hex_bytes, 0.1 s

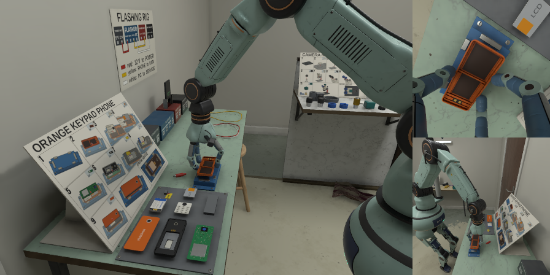R -20 449 787, 0 100 0, -99 0 17, 51, tips 0 -51 147, 21 13 147, -21 13 147. Base. Camera 496, 0 41 91, 100 1 0

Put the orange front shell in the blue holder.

7FD800836800800800A8C800800800800800800800800800800800800
